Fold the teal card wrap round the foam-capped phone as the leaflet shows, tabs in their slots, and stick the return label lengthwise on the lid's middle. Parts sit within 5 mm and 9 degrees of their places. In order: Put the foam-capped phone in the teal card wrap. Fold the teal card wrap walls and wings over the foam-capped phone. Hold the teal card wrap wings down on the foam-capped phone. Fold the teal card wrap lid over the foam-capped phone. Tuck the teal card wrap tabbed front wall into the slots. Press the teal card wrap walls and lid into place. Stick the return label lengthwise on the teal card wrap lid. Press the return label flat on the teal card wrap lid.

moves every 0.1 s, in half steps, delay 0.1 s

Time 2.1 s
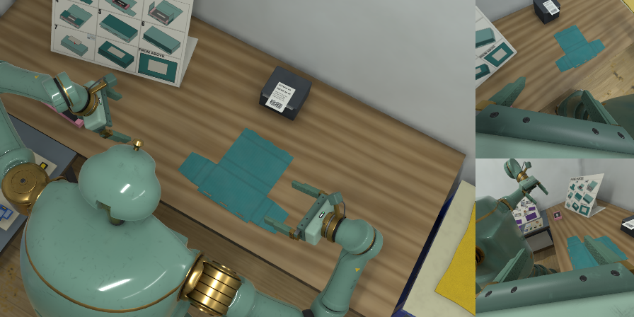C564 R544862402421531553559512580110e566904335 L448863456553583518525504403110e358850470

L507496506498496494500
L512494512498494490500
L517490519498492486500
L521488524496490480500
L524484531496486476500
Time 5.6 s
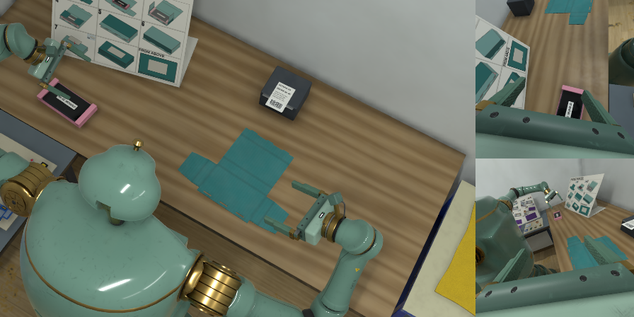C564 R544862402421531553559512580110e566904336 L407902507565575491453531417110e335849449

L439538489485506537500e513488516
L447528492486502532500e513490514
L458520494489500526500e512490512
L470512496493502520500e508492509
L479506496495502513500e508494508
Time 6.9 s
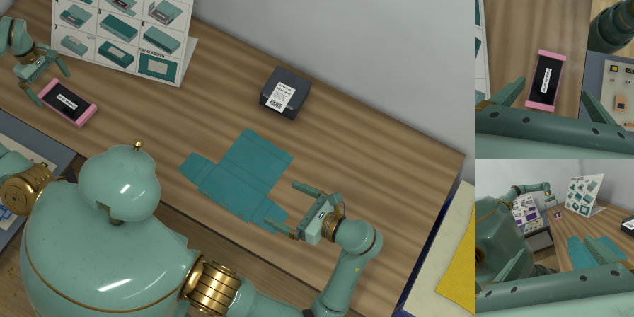C564 R544862402421531553559512580110e566904336 L390911504535591477444500417110e339846454

L483498501500496500500
L477500501501494502500e491504489
L472502501501494502500e489502485
L470502500503492501500e488504483
L467506499502492499500e483514481
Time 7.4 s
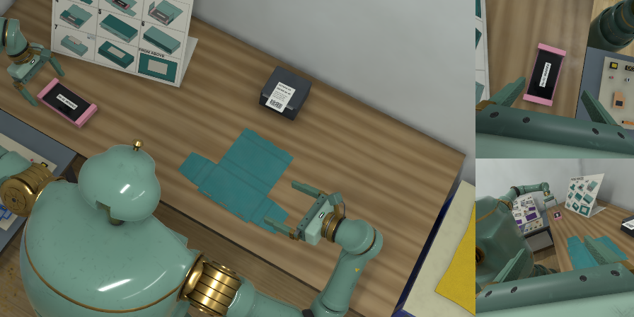C564 R544862402421531553559512580110e566904336 L386911505535591479448500415110e337847452

L467508499500492500500e486522482
L470512496500492500500e488524483
Re498496496 L476518495499494498500e487526486
L482520494499494498500
L491524495497496499500e496536495
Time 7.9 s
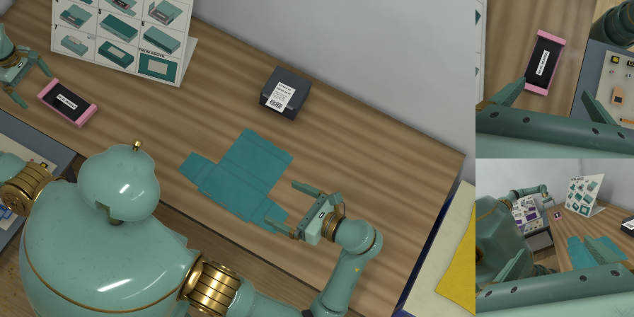C564 R544862402421531553559512580110e566903335 L378914504538591482454501411110e333852447

L501524497497498497500e499522498
Re502504506 L510524498497502497500e504530505
L520522500497504497500e508536509
L532522504499506498500e515540515
L541524504499508498500e520540522
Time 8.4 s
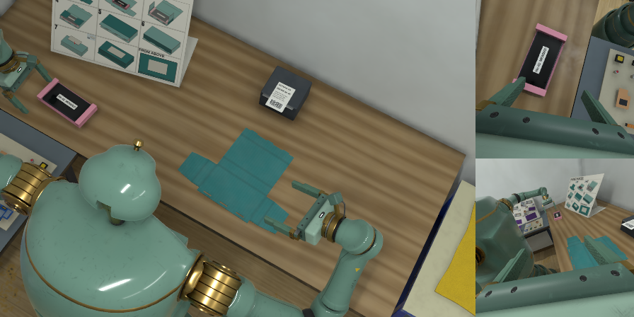C564 R544862402421531553559511580110e566904336 L377920504540589480456500410110e333861446

L538514508500510500500e521526524
L536510508500510500500e522520525
L535504511503510501500e522514525
L532500508503510501500e518504521
L527498508503508503500e518502521
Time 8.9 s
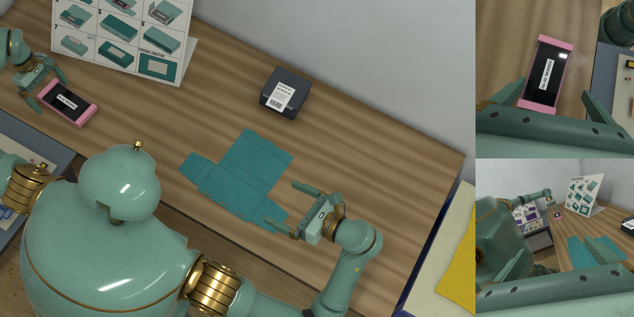C564 R544862402421531553559512580110e566904336 L388925506538589476448500414110e338868452

L524498509502506504500e517502519
L521496508501506502500e515502515
L515496504503506501500e512502512
L508496503e504498505
hold
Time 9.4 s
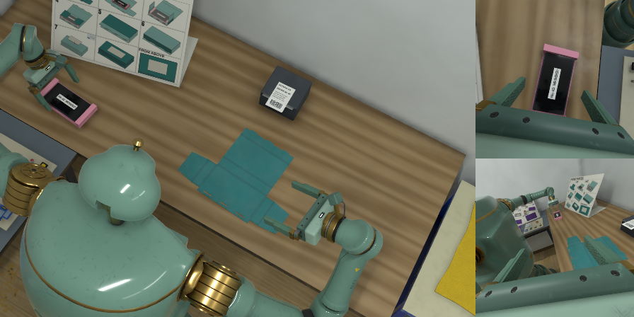C564 R544862402421531553559512580110e566904336 L394924508535590475443500418110e342869457

hold
hold
hold
L506514493
L511528489500500500495
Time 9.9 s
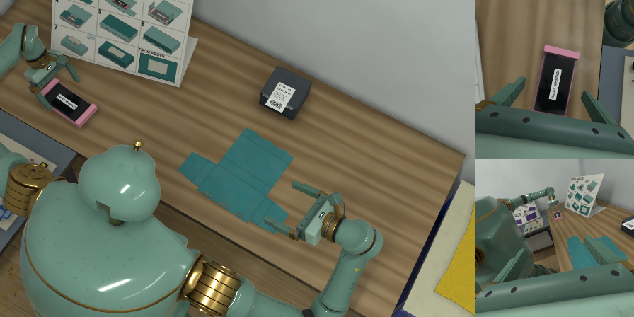C564 R544862402421531553559512580110e566904336 L394924508535591476442500418110e343868457

L509532490
L506530493
L503528497
L501522497
L499512498
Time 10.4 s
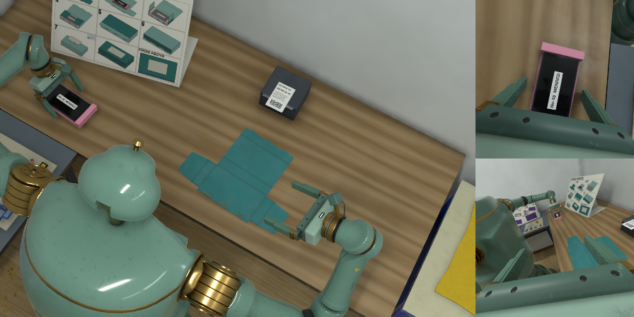C564 R544862402421531553559512580110e566904336 L396933506535591476442500418105e343871457

L499504498
hold
hold
hold
R507514506492512497500 L500498500500500500470
R514528513482522494500 L500496500
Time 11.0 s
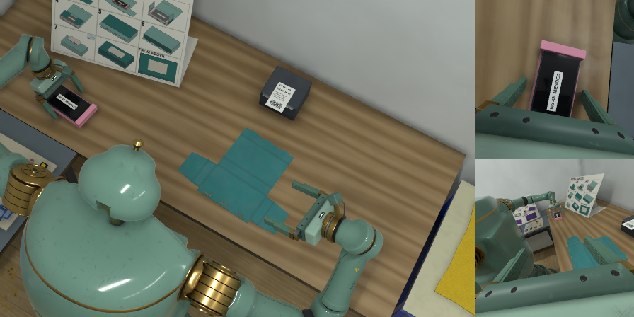C564 R544862402422531554559512579110e566904336 L396934506535591476442500418105e343872457

R515534515478526494500 L505480496
R515536515478528494500 L514462492
R516536513480528493500 L526456485500498500500
R517534510480528493494 L541464478
R516536513478528494500 L560476468500500500490
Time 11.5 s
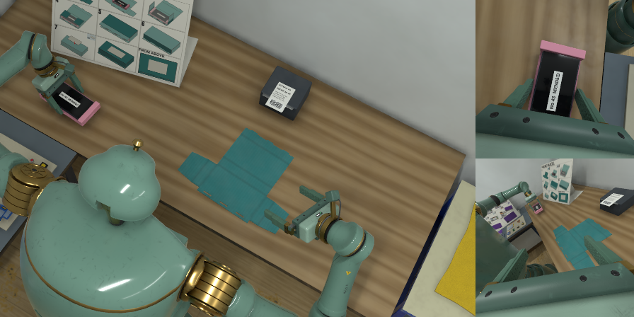C564 R549872406439547564578522559110e565903330 L400927504535591476443500418082e342870457

R515538511477528492491 L579488455
R514536507479526492500 L589494449
R511536506480526493489 L591496448
R511538506480528493500 L595498448
R511538504480528493488 L595498448
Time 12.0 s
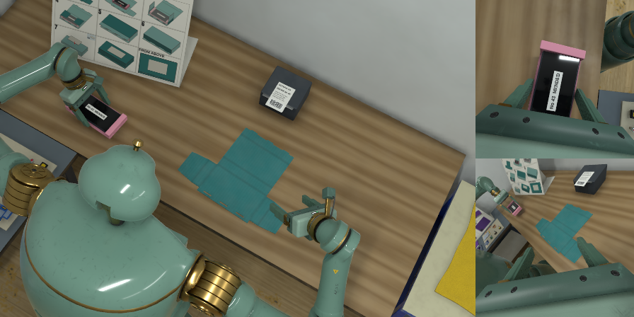C564 R552882409459563566591526532084e565901325 L422925492534591476443500418081e346873460

R510538502478526494500 L596498446
R510538502478526494488e505490496 L595498447500498500500
R512538502480528493500 L593498447
R509538501480528493488 L595498447
R509538501478526494500 L593498447
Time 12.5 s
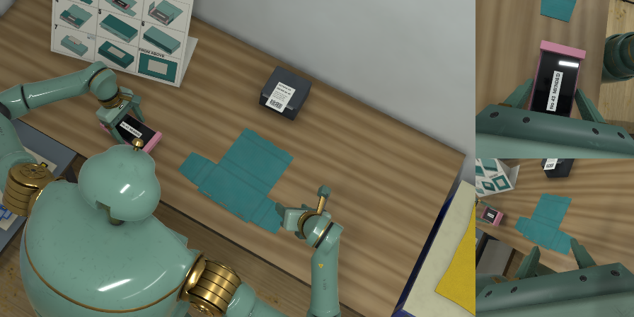C564 R555893410479577560597524502048e566899323 L449925478534591476444499417081e360882467

R509538501477526492488 L595498448
R509538501477526492500 L595498448
R509536501480528493488 L595498447
R509536501480528493500 L595498447
R508536499480526493488 L595498447e597524502
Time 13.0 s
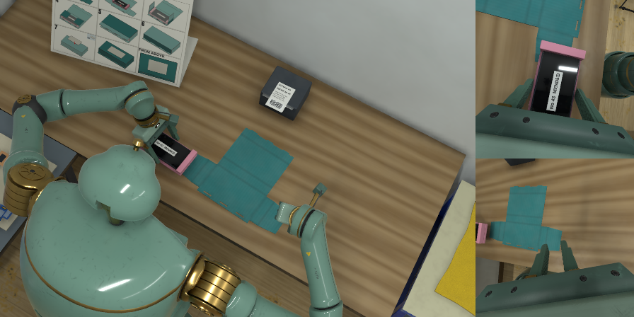C564 R558903411498589546595516474024e571892324 L474926464534591476444499417081e382889473

R508536499478526494500e525464522 L595498448
R508536499480526493488e524462525 L595498448
R507534497480526493500e520472531 L594498449501498497500
R507532497481526495500e515484535 L595498447
R504520498488516497500e508492523 L592498450
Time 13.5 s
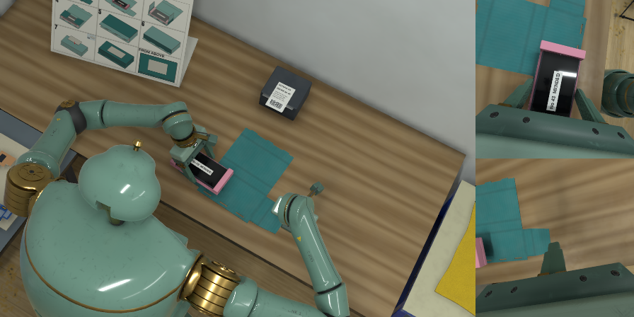C564 R560913411512596525586503449000e577883331 L500926450534591477444500417081e409893472

L589500453
L584502453
L572504460
R500498500 L541502478
L512500493
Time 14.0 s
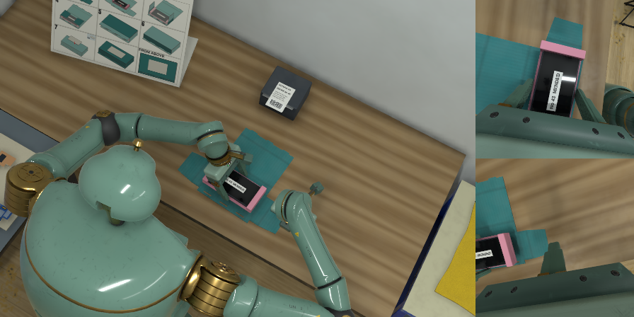C564 R561915411514597521583500445000e578882334 L522927439534591477444500417081e433892464

hold
hold
hold
L494512501
L487526501
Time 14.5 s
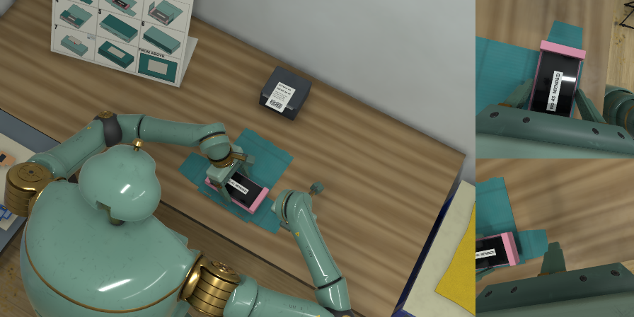C564 R561915411514597522583500445000e578882334 L523927438535591477445500417081e434892463

L487530499
L489526500
L496516500
L497510499500500500519
hold
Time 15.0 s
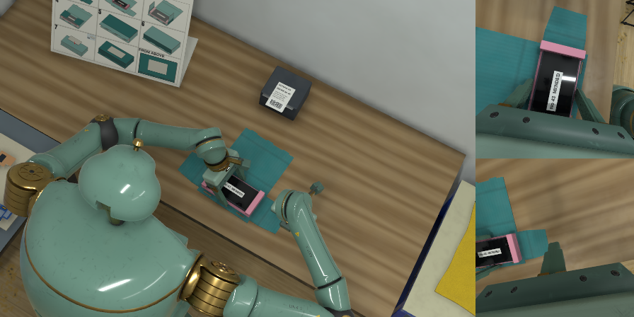C564 R561915411514597522583500445000e578882334 L521934438535591477445500417084e431896462

hold
hold
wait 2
L494474502
L489452505501498502491e497482514
L475454513499478507500e490482517
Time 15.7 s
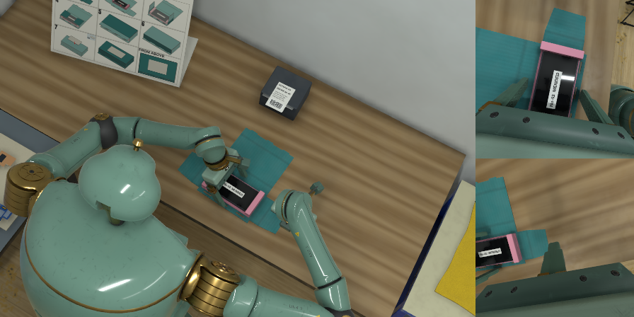C564 R561915411514597522583500445000e578882334 L520930439535591477445500417100e431895463

L464470522497456514485e481476526
L452482529496444517500e470466532
L447490534495442519486e465468530
L443492535495442519500e466468528
L441494534497440519486e468470527
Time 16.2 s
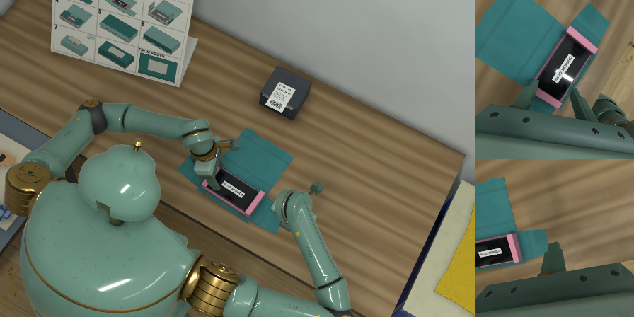C564 R561915411514597522583500445000e578882334 L508924446530595488486492401063e425888470

L441494534497440519500e468474522
L441494534495440519485e472470521
L440496532496440521500e472472516
R497504499498500501500 L442500531496442521484e475480513
R494524496488502507500 L444506531497442519500e475478513
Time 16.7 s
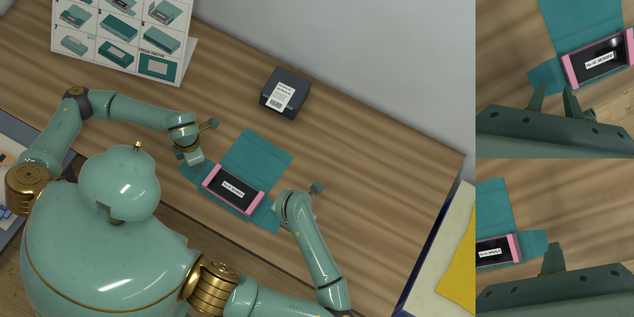C564 R561915411514597521583500445000e578882334 L493923455517599499542492410020e416881475

R491546493477504517500e503504523 L444516531497440519483e474484511
R491554493472502521500e505500526 L448524531497440519500e477500503
R492552492473502518500e503502527 L455530526497446519500e481504502
R492548497483502512500e499504518 L473536514497466512500e491502499
R494542501e498504505 L494538502500488504500e501508497
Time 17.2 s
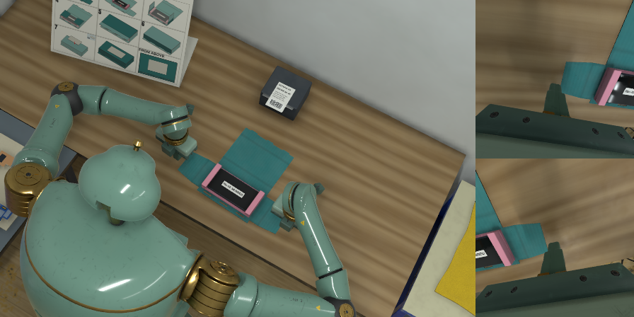C564 R559928409500600501582500443000e578884339 L479929462501600500582499443000e409879477

R494536501e497508499 L503534497
R494528502 L502528495
R496520502 L503520497
R498514501 L501514497
hold
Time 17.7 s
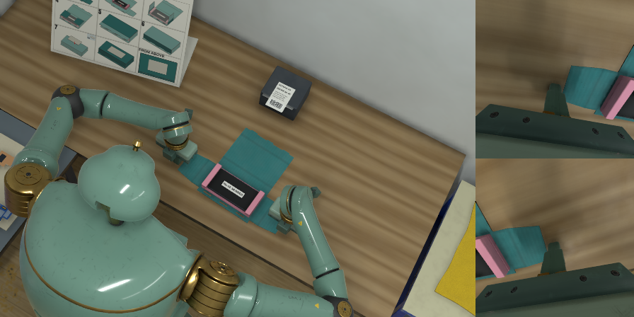C564 R558935410500600500582500443000e577886340 L479935462500600500584500445000e409881477

hold
hold
R494506502 L507510497
R492504506500502500500 L512506497498500501500
R488504507 L517506495
R489504509 L517506493499500498500
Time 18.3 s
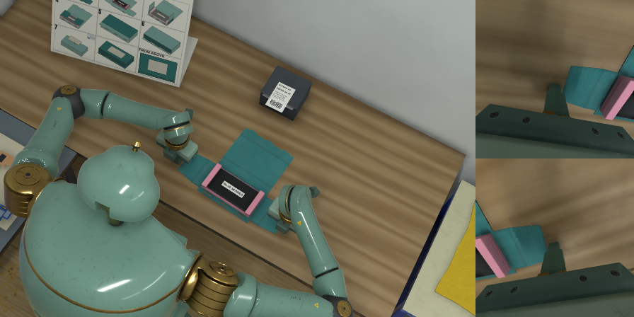C564 R557935410501600500582499442000e577886341 L480935462499600500584501446000e410881476

L512504493
R493504505
L507498495
L505494496
L505492496
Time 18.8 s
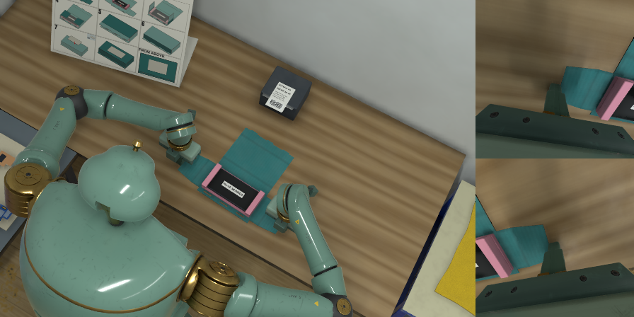C564 R556935411501600499581499442000e577887342 L481935461499600500584501446000e412881476

hold
hold
hold
R497504503 L507494495
L508488494
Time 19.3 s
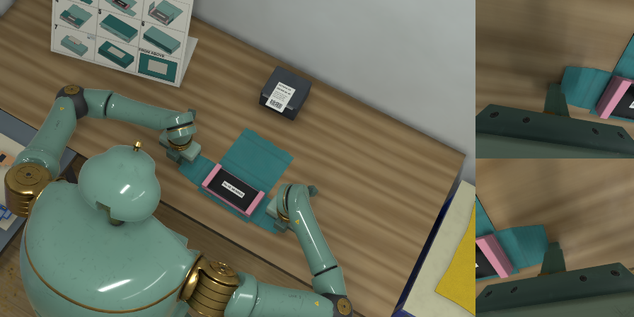C564 R556935411501600499581499442000e577887342 L482935461499600500584501446000e412881476

L510482493494502492500
R497504503 L511476491489502485500
L513476490486500478500
L517476488482500473500
L520480485480500469500
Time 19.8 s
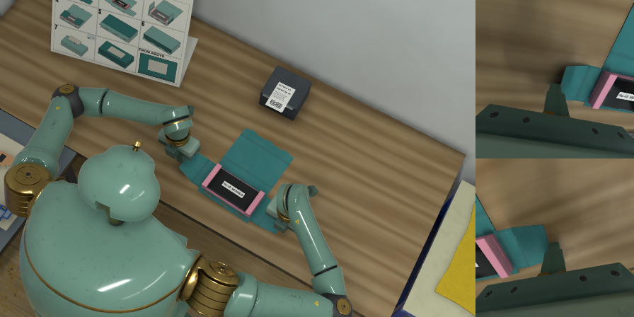C564 R556935411501600499581499442000e577886342 L483930461508600495584491446000e408881477

L522482484481502471500
R499504503 L522488484483502477500
R500504500 L522488486488500483500
L526490485499500498500
L533494480510500513500
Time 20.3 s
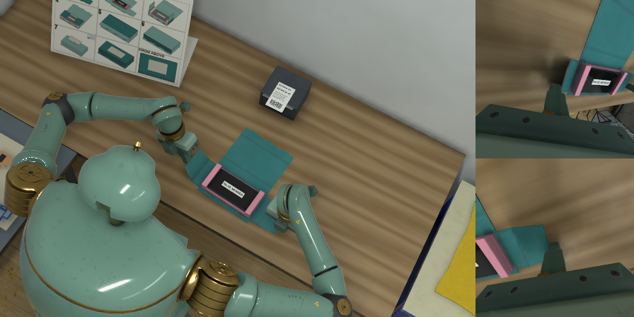C564 R556935411500600500581500442000e577887342 L488925457529594481579465449000e402888475

L534502477521500519500
L530508478528500521500
L518518486528498521500
L505526496528498519500e551460498
L489530505526498511500e523464503
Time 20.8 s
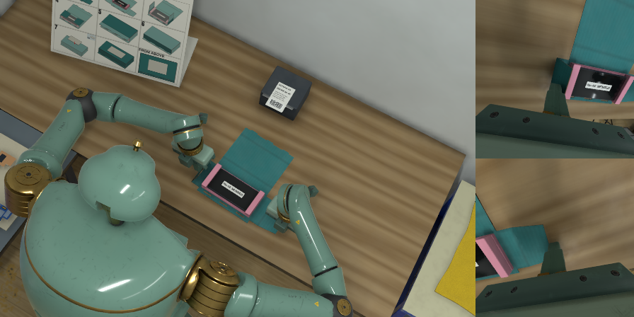C564 R556935411500600500581500442000e577886342 L495927452513599499583488445000e420881474

L481530510524498501500e499476507
L480524509521498493500e487484510
L487518506518500490500e489484509
R497504503 L496514500509500492500e497486503
R495504504 L503510497503500497500e504490500
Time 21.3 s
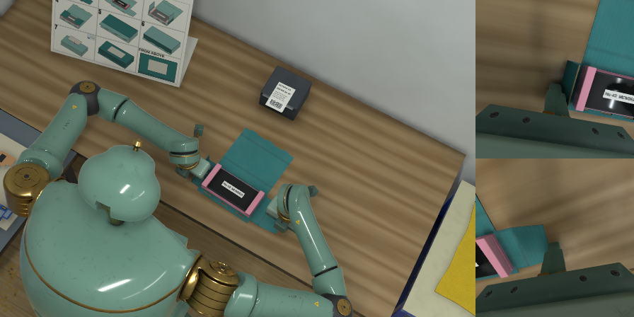C564 R556935411500600500581500442000e577887342 L492934454512597520584500446000e421874476

Re503494503 L507506495e510492498
R495502504 L506504498e510492498
R495494504 L506504498
R495484504
R495476504506500508500
